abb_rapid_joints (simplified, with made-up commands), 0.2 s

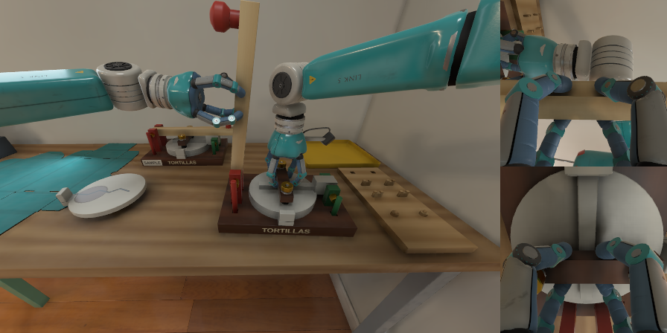R joints 79 2 -78 42 -100 78 88, 515 27 83, 1 -1 -100, -84 54 -1, 38, tips 0 -25 123, 25 0 123, 0 27 123, -27 0 123. L joints 36 53 -40 99 -42 38 -31, 489 128 264, 22 -97 -12, 71 7 70, 36, tips 0 24 122, 24 0 123, 0 -26 122, -26 0 123. Torso joints 560. Base. Head 14 31. Camera 163 22 326, 83 21 -52, 25 -97 0
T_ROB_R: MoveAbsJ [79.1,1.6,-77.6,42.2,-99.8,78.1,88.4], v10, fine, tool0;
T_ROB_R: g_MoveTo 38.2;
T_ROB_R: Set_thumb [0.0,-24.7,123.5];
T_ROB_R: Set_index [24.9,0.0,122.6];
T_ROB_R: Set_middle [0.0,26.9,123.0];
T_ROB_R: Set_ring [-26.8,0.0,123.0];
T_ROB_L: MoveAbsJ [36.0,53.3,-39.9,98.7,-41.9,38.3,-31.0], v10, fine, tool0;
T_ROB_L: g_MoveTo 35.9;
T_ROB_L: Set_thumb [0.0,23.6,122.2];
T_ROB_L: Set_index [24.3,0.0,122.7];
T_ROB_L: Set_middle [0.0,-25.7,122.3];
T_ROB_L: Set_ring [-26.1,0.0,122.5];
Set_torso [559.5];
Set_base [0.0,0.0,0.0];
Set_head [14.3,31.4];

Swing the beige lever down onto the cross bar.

T_ROB_R: MoveAbsJ [79.0,1.4,-77.7,42.0,-99.7,78.1,88.3], v10, fine, tool0;
T_ROB_R: g_MoveTo 42.1;
T_ROB_R: Set_thumb [0.0,-27.7,123.5];
T_ROB_R: Set_index [27.9,0.0,122.6];
T_ROB_R: Set_middle [0.0,28.0,122.6];
T_ROB_R: Set_ring [-28.0,0.0,122.6];
T_ROB_L: MoveAbsJ [36.0,53.3,-39.9,98.7,-41.9,38.3,-30.9], v10, fine, tool0;
T_ROB_L: g_MoveTo 20.8;
T_ROB_L: Set_thumb [0.0,7.6,115.2];
T_ROB_L: Set_index [0.3,0.0,109.7];
T_ROB_L: Set_middle [-1.0,-1.7,110.3];
T_ROB_L: Set_ring [-1.0,0.0,110.5];
